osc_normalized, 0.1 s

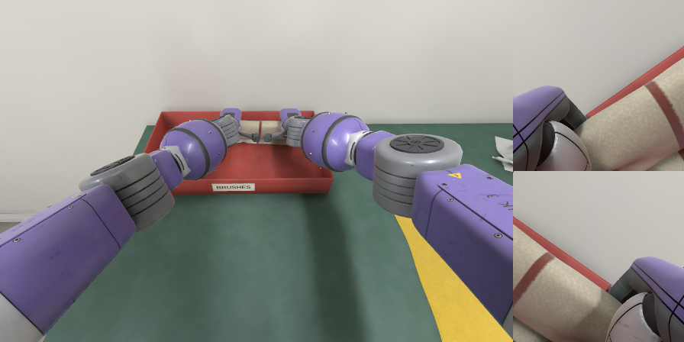R 749 -96 49, 38 0 -92, 92 0 38, 13, tips 15 28 124, 21 57 125, 4 56 125, -13 51 122. L 751 68 49, 39 1 -92, -92 -1 -39, 12, tips 15 -30 125, 21 -56 126, 3 -56 125, -13 -72 121. Base. Head 0 50. Camera 144 0 555, 64 0 -77, 0 -100 0

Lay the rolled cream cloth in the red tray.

[-0.015, -0.001, -0.006, 0.000, 0.000, 0.000, 0.77, 0.000, 0.000, 0.000, 0.000, 0.000, 0.000, 0.000, 0.000, 0.000, 0.000, 0.000, 0.000, -0.015, -0.001, -0.006, 0.000, 0.000, 0.000, 0.83, 0.000, 0.000, 0.000, 0.000, 0.000, 0.000, 0.000, 0.000, 0.000, 0.000, 0.000, 0.000, 0.000, 0.000, 0.000, 0.000, 0.000]
